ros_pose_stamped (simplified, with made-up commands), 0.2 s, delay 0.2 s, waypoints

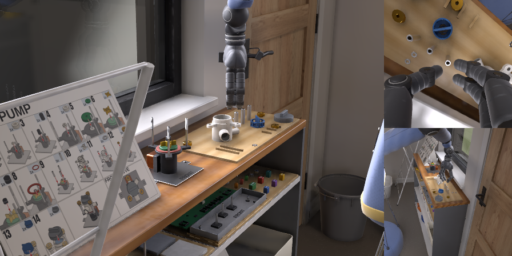R 684 -184 954, 0 -1 -100, -56 83 0, 18, tips 0 -21 176, 15 20 178, -15 20 178. Camera -175 1274 1427, 54 -78 -32, -82 -57 0
pose: {position: {x: 0.6841, y: -0.1843, z: 0.9536}, orientation: {x: 0.291, y: -0.957, z: 0.004, w: 0.004}}
gripper: {position: 0.0183}
thumb: {thumb_x: 0.0000, thumb_y: -0.0211, thumb_z: 0.1765}
index: {index_x: 0.0152, index_y: 0.0195, index_z: 0.1778}
middle: {middle_x: -0.0152, middle_y: 0.0198, middle_z: 0.1780}

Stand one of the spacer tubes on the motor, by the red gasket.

pose: {position: {x: 0.6843, y: -0.1848, z: 0.9499}, orientation: {x: 0.289, y: -0.957, z: 0.004, w: 0.002}}
gripper: {position: 0.0185}
thumb: {thumb_x: 0.0000, thumb_y: -0.0214, thumb_z: 0.1769}
index: {index_x: 0.0152, index_y: 0.0199, index_z: 0.1781}
middle: {middle_x: -0.0152, middle_y: 0.0196, middle_z: 0.1783}
